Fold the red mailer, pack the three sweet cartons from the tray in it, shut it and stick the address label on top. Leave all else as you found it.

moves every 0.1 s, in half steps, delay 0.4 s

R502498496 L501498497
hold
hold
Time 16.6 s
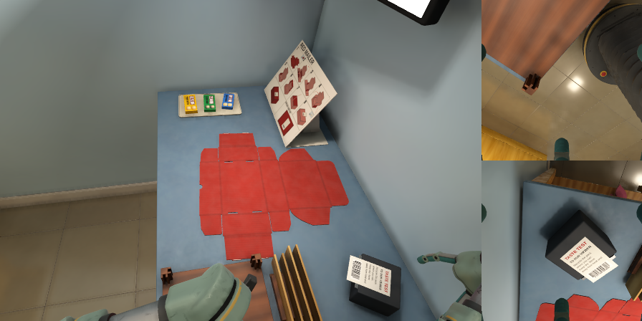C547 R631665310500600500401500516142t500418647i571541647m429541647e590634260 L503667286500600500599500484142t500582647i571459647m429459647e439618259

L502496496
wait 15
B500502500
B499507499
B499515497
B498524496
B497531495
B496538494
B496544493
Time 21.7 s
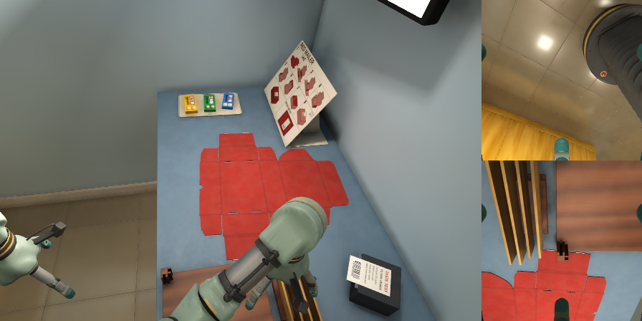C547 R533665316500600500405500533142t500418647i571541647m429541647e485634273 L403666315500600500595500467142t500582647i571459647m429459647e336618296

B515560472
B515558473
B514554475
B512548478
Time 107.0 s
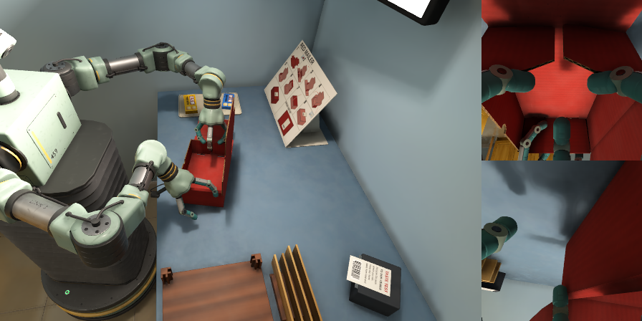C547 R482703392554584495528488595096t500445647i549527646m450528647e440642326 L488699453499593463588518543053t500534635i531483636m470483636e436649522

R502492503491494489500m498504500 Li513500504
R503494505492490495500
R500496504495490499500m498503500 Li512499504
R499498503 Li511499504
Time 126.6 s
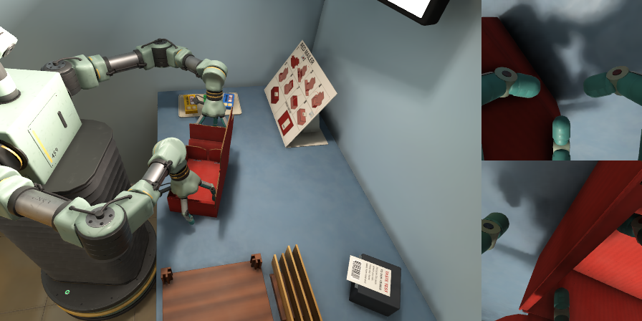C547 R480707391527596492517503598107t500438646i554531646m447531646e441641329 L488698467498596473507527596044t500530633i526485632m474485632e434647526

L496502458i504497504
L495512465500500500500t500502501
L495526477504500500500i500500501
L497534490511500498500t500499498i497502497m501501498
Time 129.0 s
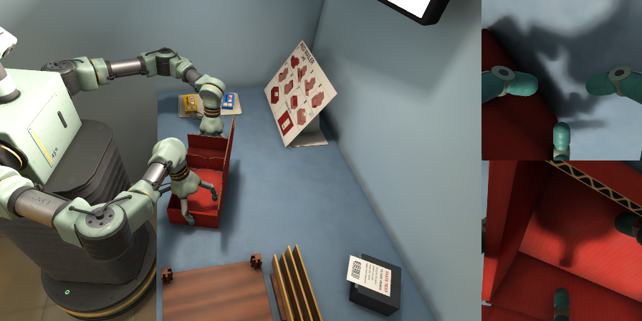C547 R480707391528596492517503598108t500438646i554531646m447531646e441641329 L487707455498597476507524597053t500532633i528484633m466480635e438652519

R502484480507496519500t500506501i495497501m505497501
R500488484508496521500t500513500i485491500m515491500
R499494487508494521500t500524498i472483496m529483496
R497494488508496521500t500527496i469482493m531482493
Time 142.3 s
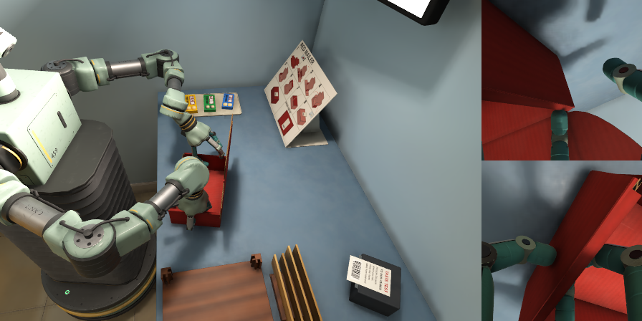C547 R478709380496600505510495599007t500486631i507508632m495508632e438644321 L493700442559580488515503599072t500551647i543474647m475483644e440652517

L497498511503478501500i500505499m488504501
Rt500503499m504493497 Lm491498501
L498498504i500508500m495492500
Li499509500m497492500
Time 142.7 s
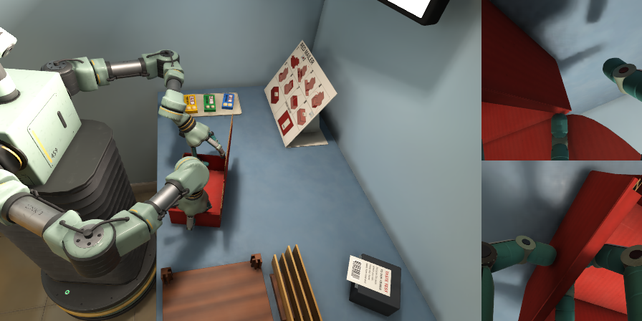C547 R478709380496600505510496599007t500486632i507508631m495508632e438644321 L492700443560580493507504600077t500551647i542473647m466481646e440652516

Li499510500m499494500
Ri498496498m503494497
Rm502494497 L497502502501504502500i499511500m499498500
Rt500502499m502494498 L495508503500510504500
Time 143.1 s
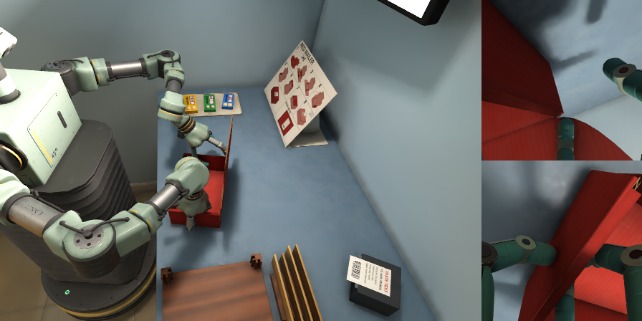C547 R478709380496600505510496599006t500486632i507507632m495507632e438644321 L492700444560580498499503600085t500551647i543471646m456478647e441651513

Ri499496499 L491514505500512512500i500511500m499498500
L488518507501510521500i501511500m500499500
Rm501494498 L485522509504506526500i503512500e499498503
L483524510504506526500e503496493
Rt500501499m501495498 L483528510506506525500i507511500m502501500
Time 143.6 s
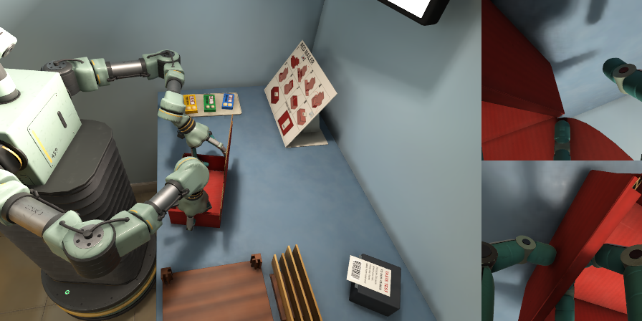C547 R478709380496600505510496599007t500486632i507507632m495507632e438644321 L492701444559580497500504600085t500551647i543473646m456475647e441652514

L484528512506504522500i508511500
Ri499496499 L488524512506500517500i509512500m505505501
Rm501494498 L490518511503498512500m505506501
L489518509501496509500i509513499m505507500
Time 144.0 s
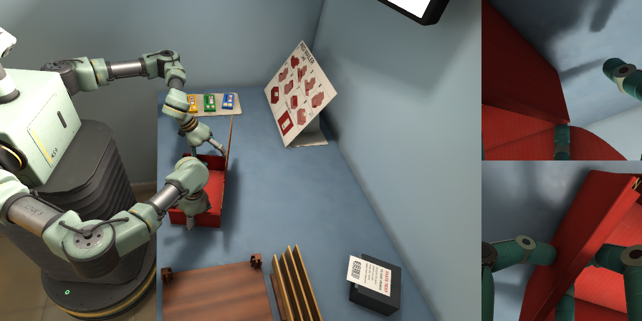C547 R478709380496600505510495599007t500486632i508508632m495508633e438644321 L491702443550586494504505600086t500551647i538472647m452472646e441651515

Rt500502499 L489516509500494507500i509513499m505508500
L491514508500496507500i509513499m505508500
Rm501493497 Lm505508500
L494510509502500503500m504509500
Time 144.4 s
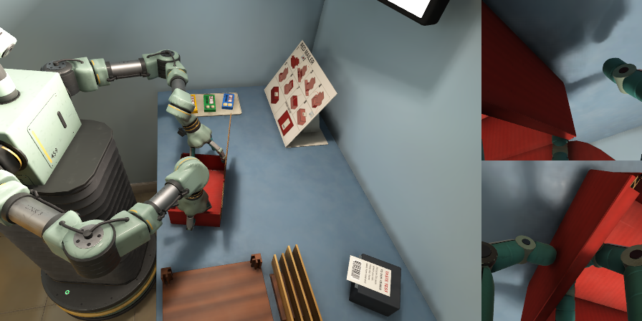C547 R478709380496600505510495599007t500486632i508508632m495508633e438644321 L489705444541591495504504600087t500551647i541473647m454470647e441651513

Rt500501500m501493498 Lm504509500
Lm504509500
Lm504510500
Ri499496499 L495504508503496505500
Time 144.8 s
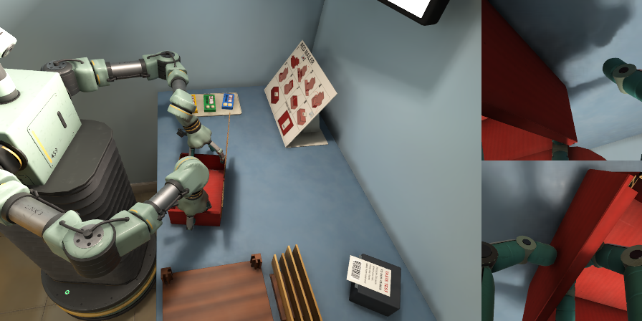C547 R478709380496600505509495599007t500486632i508508632m495508633e438644321 L488706444538592494501506600087t500551647i544475646m456472647e441652513

Rm500493498 L494500506503492512500i505510500
Rt500500499i500496499 L493496504503490520500i505509500m503510500
Ri500497499 L496492505502494527500
L497490507502496529500m503511499
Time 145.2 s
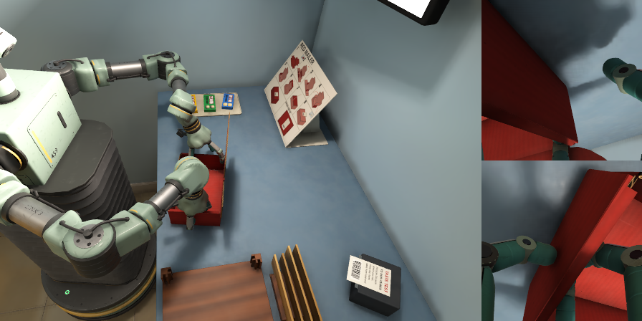C547 R478709380496600505509495599007t500486632i508508632m495509633e438644321 L488706444538592495500506600086t500551647i545476646m456473647e442652513

Rt500501500i499496499 L500488507503498531500i501507499
Rt500502499i497495498m502492497 L499490505505506523500m503512499
Rt500503499i496494497m503491496 L501494502506518510500i499507498
L502496499507528500500i497507498m503512499
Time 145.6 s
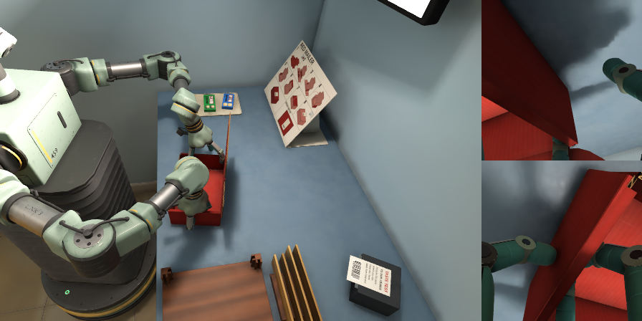C547 R478709380496600505509496599008t500486632i508508632m495508633e438644321 L487705443529595497496505600088t500551647i549479647m456473647e443651511

Ri497495498 L502496499509532495500i496507498
Rt500502499m502492497 L498492501507526489500i495507499
Ri498496498 L494490501505518478500i493507499m501505499
Rt500501499m501492498 L490486503504510467500i493508500m500503500
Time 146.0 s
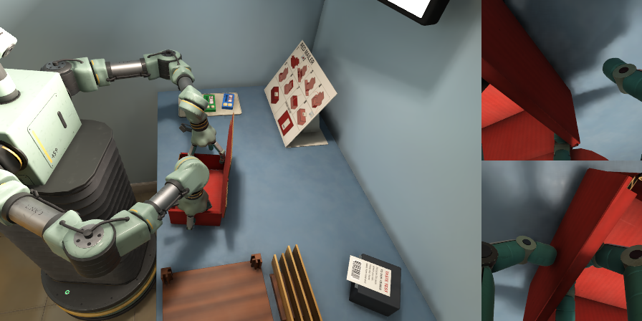C547 R478709380496600505509495599007t500486632i507508632m495508632e438644321 L487704443520598497504502600087t500551647i550476647m457478647e444648508

Ri499496498m501493498 L488484503503506463500i493509500m501499500
Ri499496499 L486484504501502460500m501498500
Rm501493498 L485484507499498456500m501497500
L483488510494490459500i497510499m499498500
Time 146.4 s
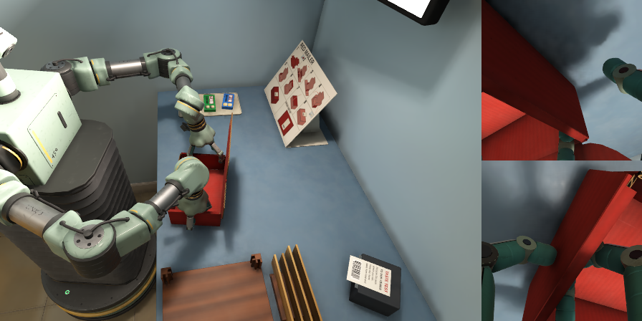C547 R478709380496600505510496599007t500486632i507508632m495508632e438644321 L487703442531595497515498599085t500551647i546473646m457483646e444647509

L484492512489484467500i497511499m499498500
L486496516483478480500m499496500e488514519
L487500517482474490500i498512499m499496500e490508518
L490500515485478498500i498512500e492502514
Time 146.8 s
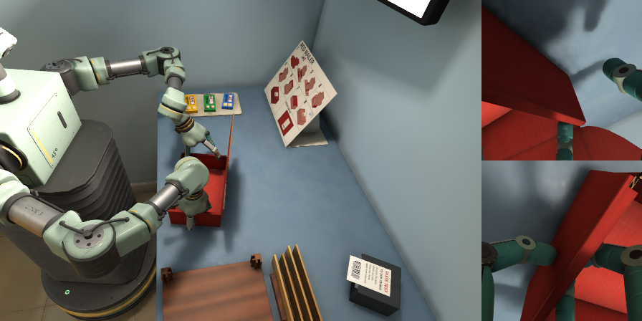C547 R478709380496600505510496599007t500486632i507508632m494508632e438644321 L486700443553585497513496599084t500551647i543473646m457479646e442648513

L493500511m499498500e495500508
Li498512499
Li498513499
L498498504502502499500
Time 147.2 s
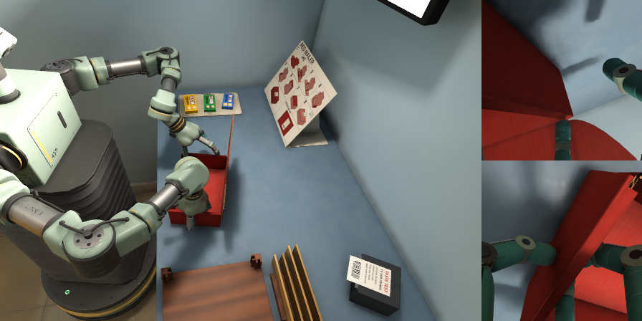C547 R478709380496600505510496599007t500486632i508508632m494508633e438644321 L484700444560580497500505600085t500551647i543473646m457476646e440649515

Li498514499
hold
hold
L499504505i497514499
L497512507502502503500
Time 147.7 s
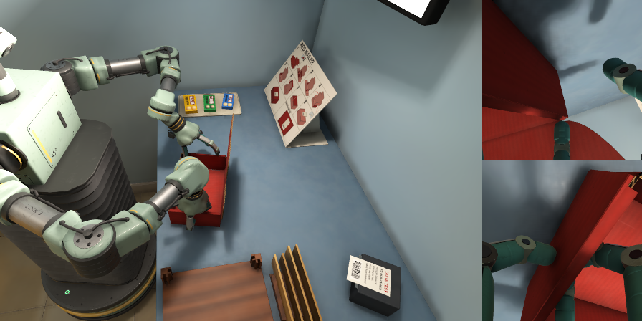C547 R478709380496600505510496599007t500486632i508508632m495508633e438644321 L484700445560580496496508600086t500551647i544473647m456475646e440649516

L497516507502502508500
L497518507502504515500i497514498
Ri499498499 L499516505504502514500
L498512508505502511500i499514499
Li500514499m502501501
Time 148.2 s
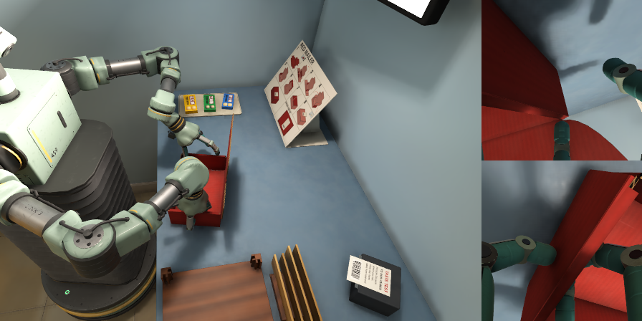C547 R478709380496600505510495599007t500486632i508508632m494508633e438644321 L484701445561579496496508600086t500551647i545474647m456475646e440650516

Rm501492497 L498510508i501514499m504501501
Li502514499m504502501
Lm505502501
L496514509506504513500i502515500m506503501
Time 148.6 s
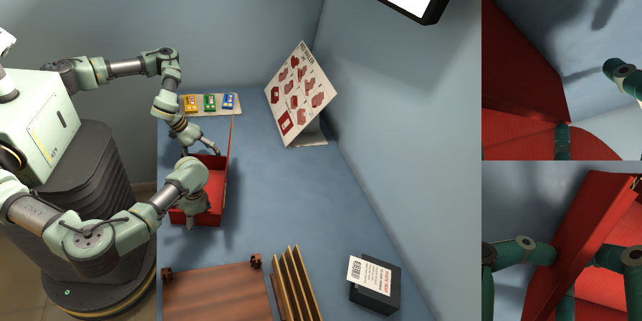C547 R478709380496600505510495599007t500486632i508508632m494508633e438644321 L484702445556583495496508600087t500551647i541474646m453473646e440650516

Ri498497499m502492497 L493518511507506526500i503515500
Rt500502499 L490524511506506534500m507503501
L488530512507506535500i504515499m509504501
L487532510507504531500m513506502
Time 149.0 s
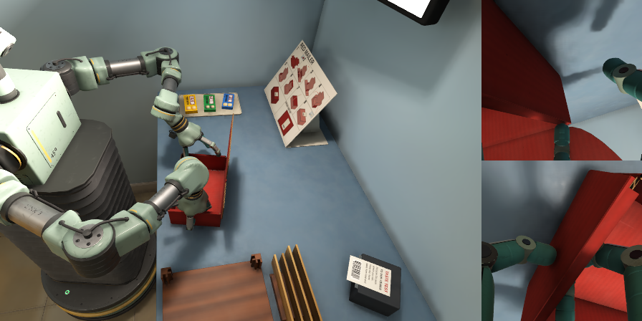C547 R478709380496600505510495599007t500486632i508508632m494508633e438644321 L484702445555583495496508600087t500551647i542474646m453473646e440650516

L486534511507500526500i505515498m517507502
Ri499497499m501492497 L487534510506498525500m521509502
Rt500501500m501492498 L492524510504496518500i505515498m517512500
L490514511503496512500m513511499
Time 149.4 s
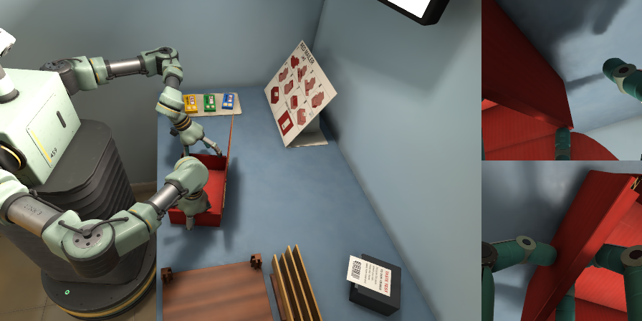C547 R478709380496600505509495599007t500486632i507508632m494508633e438644321 L484703445547588494498507600092t500551647i542474648m446470645e440650516

L490512511i505514499
Rt500499500i500497499m500492498 L493510511i505513499m507512499
Rm500493498 Lm504512499
Li504512499m503513499
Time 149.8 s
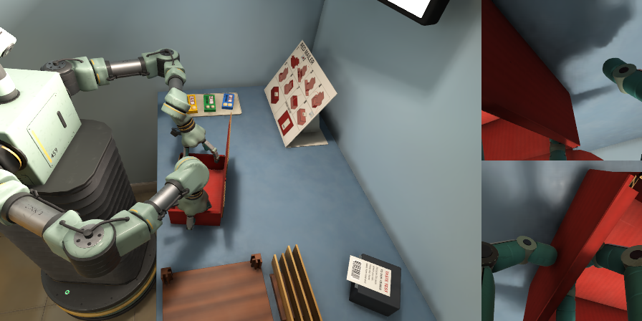C547 R478709380496600505509495599008t500486632i508509632m495509633e438644322 L482707444536593495496506600084t500551647i543476646m460469647e441651514

Rt500501500i502498500m497497499 Li504511500m502513499
Rt500503500i502497500m494496499 L495502499505504501500m502511499e507490489
L494494487505508501500m501511500
Rm494493499 L496494486505508501500i503509500m500511500
Ri502495500m494493500 Li503508500m498509500
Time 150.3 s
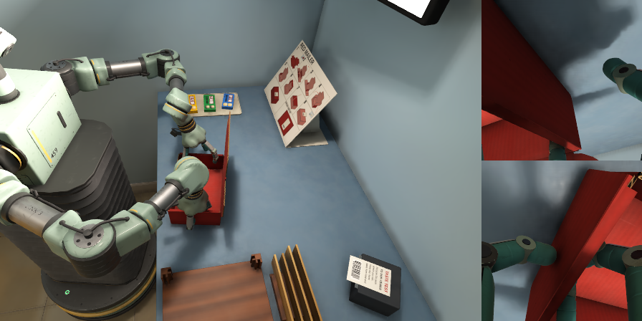C547 R478709380496600505509495599009t500486632i508509632m495510633e438644322 L482707444535594496495506600083t500551647i544477646m462471647e441651514

Ri502495501m494492501 Li502505500m496506500
Rt500501500i502494500m495493501 L497498502502502499500i501504500m495503500
Ri502494500 L497498502i501503500m494502500
Ri503493500m495492501 Li501502500m493501500
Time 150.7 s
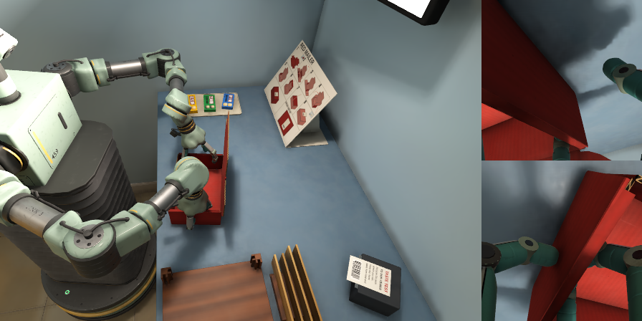C547 R478709380496600505510496599009t500488632i509510632m492511632e438644321 L481706443534594496498505600080t500551647i546480646m462479646e442649512

R497498499500500500500t500502500i503493499m495492501 L497498499500500500500i502504500m493500500
Ri503493499m495491501 Li502503500m494499500
Rm494491501 Li501502499
Rt500504498i502493498m494490500 L498498501m497499499
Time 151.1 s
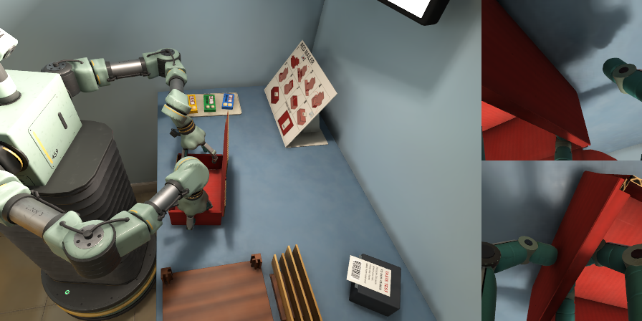C547 R478709380496600505510496599009t500487633i509508633m491510632e438644321 L481706442534594497499504600081t500551647i546480647m461480647e442649512

Li501501499m498499499
Rt500506497i501494498m493490499 Li500501500m499498500
R498500497501502497500 L497496499i499500500
R500504496503502493500t500507497m493490499 L497494495502504499500i499500500m501498500
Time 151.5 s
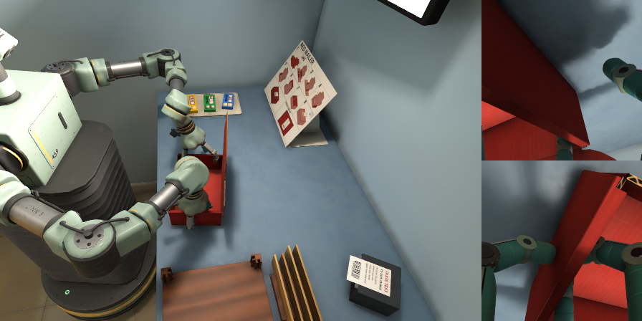C547 R478709380496600505509496599010t500486634i511506633m491508633e438644321 L481706442534594497498504600086t500551647i546480647m455478647e442649512

R500506496505504490500t500508496i500495498 L496492493502506499500i499499500m502498500
Rm493489499 Li498499500m503499500
Rt500509496 Li498498500
Ri499495498 Li499498500
Rt500510495m494488499
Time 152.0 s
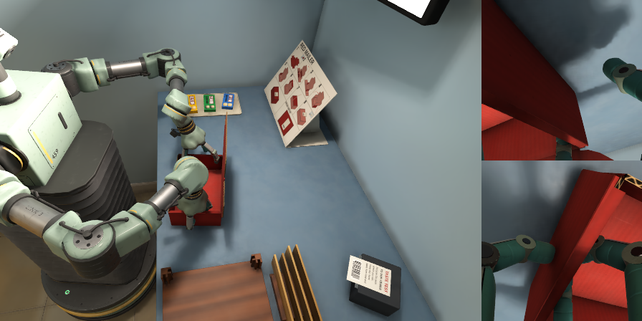C547 R478709380498600505510495599010t500485634i511506633m490507633e437645320 L481706442534594497499504600087t500551647i546477646m454475646e443648511

hold
Rt500511495
Rt500511494i498494498m494487499
Rt500512494 L500498500
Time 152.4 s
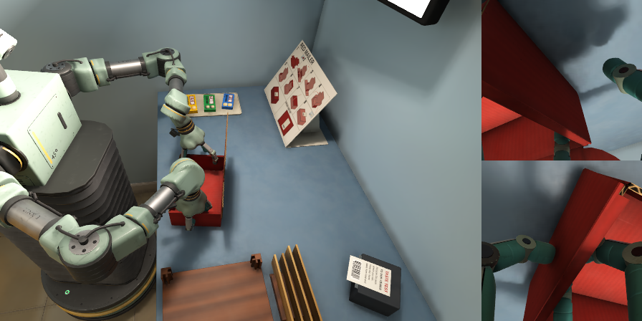C547 R478709380500600507510493599010t500485634i511506633m490507633e437645319 L481706441534594497501503600086t500551647i544475646m456475646e443648511

Rt500512493
Rt500513493m493486498
hold
Rt500514492
Ri498494497
R498498501500500500500t500515491m493485497
Ri497494497
Rt500516490
Rm494484497
hold
R497498499500500500500t500517489 Li500499500
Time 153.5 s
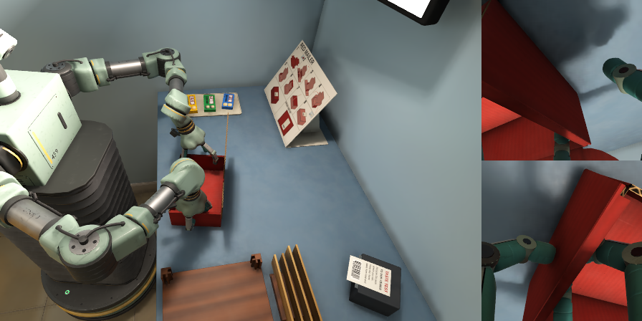C547 R478709380500600506510494599010t500486634i511506633m490507633e437645319 L481706441534594496501503600086t500551647i544475646m456475646e443648511

hold
Rt500517488i497493496m494483496
R498498501t500517488
Rt500511489i503496496m488486496 L497494499501500502500i501500500
Rt500504491i509500496m482489496 L498480497500500512500
Rt500502492i511501497m480490496 L497466495500500519500
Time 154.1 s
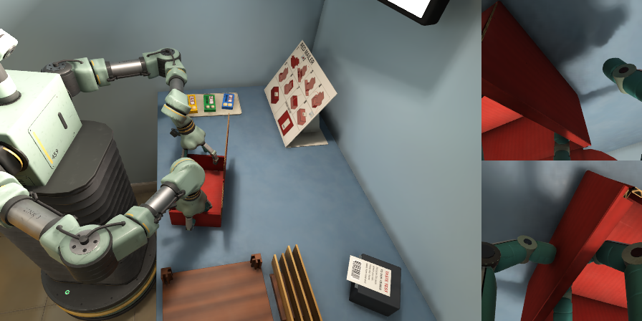C547 R478709379500600506509494599010t500486634i511507633m489508633e437645319 L481706442534594496501503600086t500551647i543474647m456475646e443648511

Rt500501493i511502499m482491497 L498456492498502524500
R497496499t500502494i506504501m487491497 L496456493499502526500i501500500
Rt500501495i501504502m491492498 L498460497502500529500
Rt500501497i499503502m495494499 L500464500503500531500
Rt500502500i501503502m496503501 L501468502504500533500
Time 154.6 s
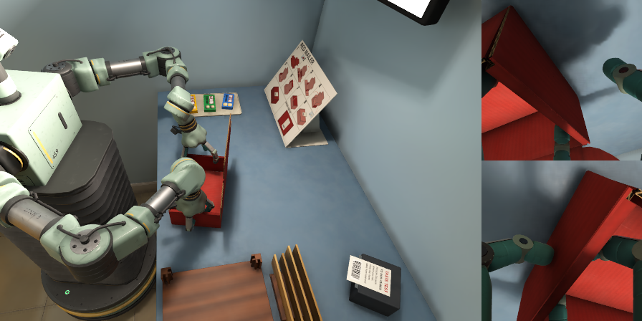C547 R478709380500600506509494599024t500483630i519507630m477506631e437645319 L481703441528596497501503600086t500551647i544474647m456475646e443646510

R498484501502502499500t500501501i501501500m500503501 L500470504503500528500
R499454503502504499500i500499499m501501500 L498476513501500518500
R498420501502502496500t500497500i501499499m500499500 L497482523
R495396499501500490500t500496499i503500499m498499501 L495492531
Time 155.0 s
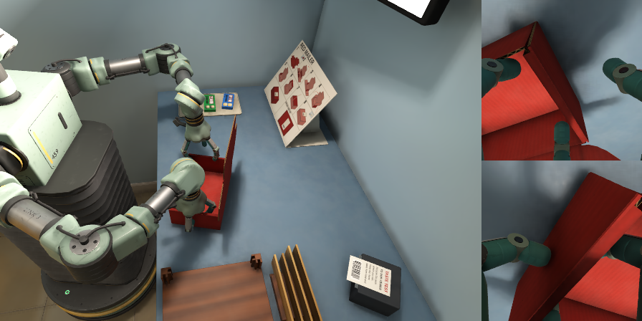C547 R478709380500600507509494599033t500481628i521511632m470503630e437645319 L481696440511599498501502600086t500551647i544474647m456475646e445641506

R490386495503496482500t500495500i504502500m496500503 L497500530
R487384489505494474500t500490503i509506507m493507511 L498510520
R487400487505494474500t500488509i509507509m495512512 L498518508500500500500
R489434490503496482500t500488510i507506508m498510507 L498524504
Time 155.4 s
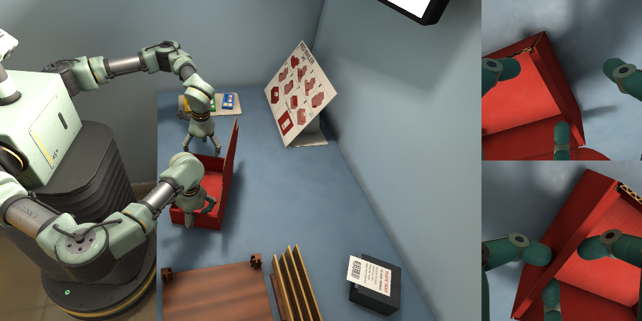C547 R479699379502600508510492599036t500479628i523511631m469504631e436639318 L481693443500600499501501600086t500551647i544474647m456475646e445637505

Rt500492508m503507501 L498526504
Rm503504499 L499528505
Rt500497502m502503499 L499534505i500500501
R501500502500500500500t500499501
